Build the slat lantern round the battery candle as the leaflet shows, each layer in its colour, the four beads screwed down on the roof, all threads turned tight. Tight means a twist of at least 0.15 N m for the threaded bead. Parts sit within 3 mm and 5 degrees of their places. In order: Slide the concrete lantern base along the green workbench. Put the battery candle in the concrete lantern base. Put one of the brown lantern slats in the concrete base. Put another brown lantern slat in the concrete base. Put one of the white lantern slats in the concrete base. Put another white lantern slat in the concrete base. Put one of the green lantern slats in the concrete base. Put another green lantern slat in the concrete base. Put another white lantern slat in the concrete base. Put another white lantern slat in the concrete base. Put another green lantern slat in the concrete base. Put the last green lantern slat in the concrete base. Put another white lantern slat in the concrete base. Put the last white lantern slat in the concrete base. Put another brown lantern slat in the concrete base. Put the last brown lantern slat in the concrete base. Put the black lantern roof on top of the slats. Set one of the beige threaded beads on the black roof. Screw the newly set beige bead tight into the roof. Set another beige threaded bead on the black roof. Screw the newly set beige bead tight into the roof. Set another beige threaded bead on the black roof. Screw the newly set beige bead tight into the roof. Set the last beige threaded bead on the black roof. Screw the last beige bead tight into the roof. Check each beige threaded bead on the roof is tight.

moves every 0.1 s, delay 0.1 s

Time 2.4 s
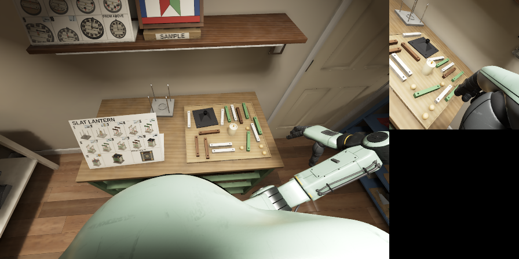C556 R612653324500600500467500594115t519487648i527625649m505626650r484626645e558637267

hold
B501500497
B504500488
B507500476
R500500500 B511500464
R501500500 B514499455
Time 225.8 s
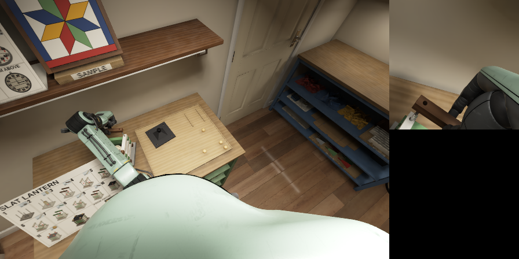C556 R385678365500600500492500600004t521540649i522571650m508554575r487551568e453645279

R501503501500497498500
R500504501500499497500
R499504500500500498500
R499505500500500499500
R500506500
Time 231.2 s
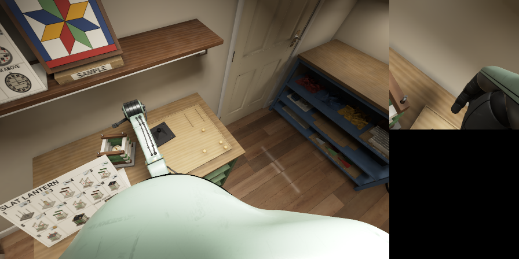C556 R420683380501600500446500584024t520527649i520586650m508553589r487548579e475651283

R542529517500484500500
R538531516500486500500
R526533511500490500500
R514531506500495500500
R505519502
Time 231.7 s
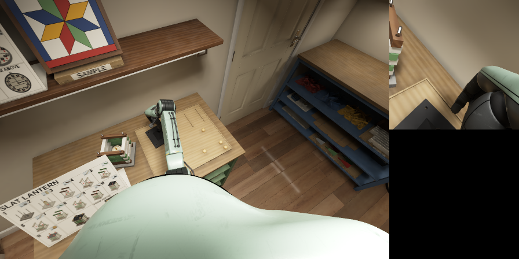C556 R441701389500600499424500565024t520527649i520586650m508553589r487548579e485650289

R501505500
hold
hold
R499509500
R499518500500499500500
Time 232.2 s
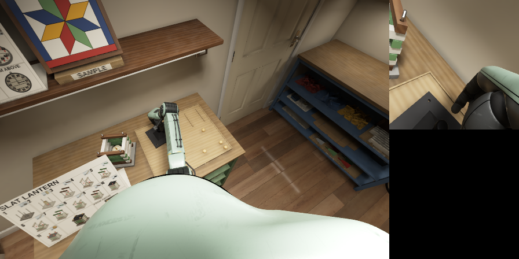C556 R442704389500600500424500565024t520527649i520586650m508553589r487548579e485650289

R499521500
R499519501501500499500
R500511500
hold
hold
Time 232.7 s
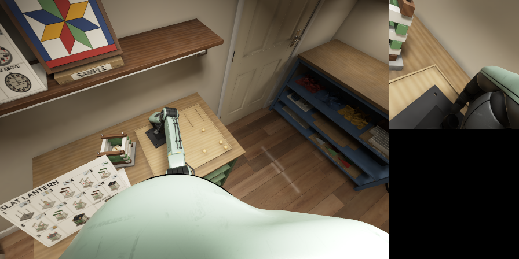C556 R442713389501600500423500564024t520527649i520586650m508553589r487548579e485650289

hold
Rt500502500i500497500
Rt500505500i501494500
Rt500505500i501494500
Rt500505500i501493500
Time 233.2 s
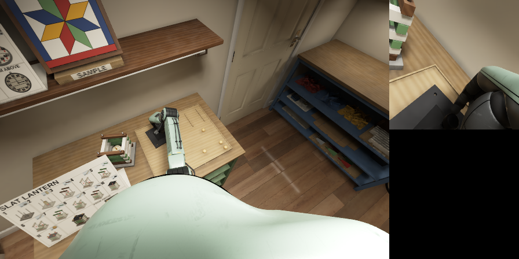C556 R442713389501600500423500564019t520530649i520582650m508553589r487548579e485650289

Rt500504500i501494500
Rt499504500i500494500
Rt500504500i500499500
Rt500501500i500497499
R500500500t501508498i502490497m500500499r500500499
Rt501515495i502482494m500500496r500500496
R499497500t502520494i503479493
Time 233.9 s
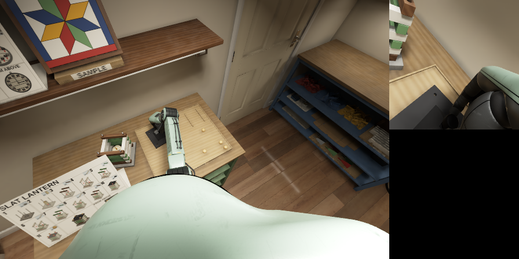C556 R442713389501600500423500564010t520535649i521575650m508553589r487548579e485650289

R499483500m500500496r500500496
R498467498t502520494m500500496r500500497
R493456495500502500500m500500496r500500497
R489453492499503500500m500500496r500501497
R484453489499504500500
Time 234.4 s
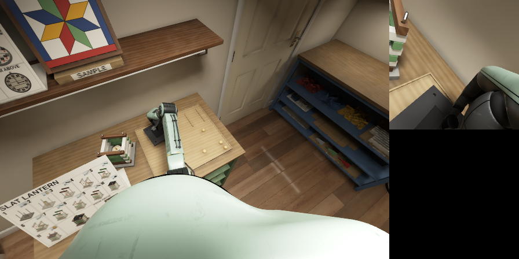C556 R439698388500600501425500566009t519535648i521574650m508553582r487549572e484650288

R479453486500505500500m500500496r500501497
R477454484500506500500
R476454484499507500500m500500497r500501497
R473457482499507500500
R468463479499508500500
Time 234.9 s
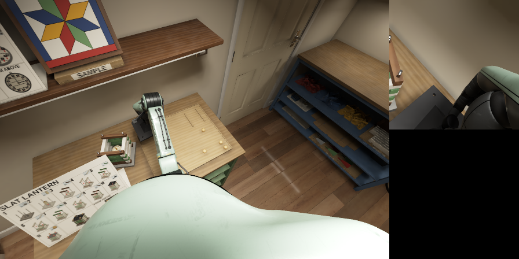C556 R428673380500600501433499574009t519535648i521574650m508553577r487550568e478650286

R462476474499510500500m500501499r500501499
R458488471499511500500
R456495469500512500500
R455498469500512501500
R456500470500512501500
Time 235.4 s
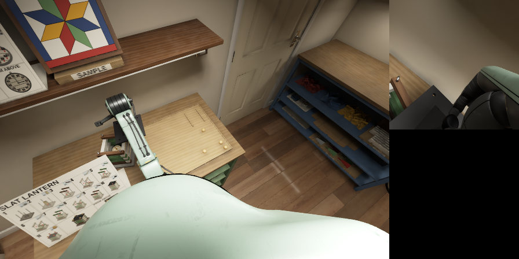C556 R406664364500600500450500586010t519535648i521574650m509554576r487551567e466651279

R458501471500511500500
R466507476500509500500
R476513483499506500500
R488510492
hold
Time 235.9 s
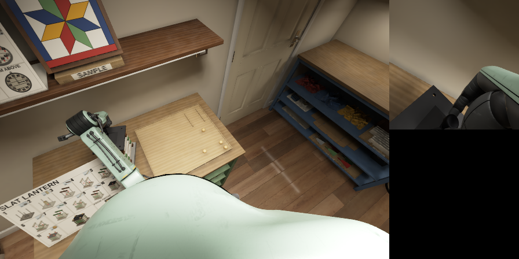C556 R387667351500600500465500594010t519535648i521574650m509554576r487551567e459650274

R501499500500500501500
hold
hold
R499503500501501500500
R499507501501503499500
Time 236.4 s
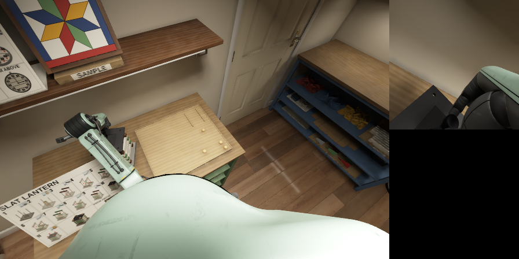C556 R387668351499600500465500594010t519535648i521574650m509554576r487551567e459650273

R499505501
R500501501
hold
hold
R501500500
hold
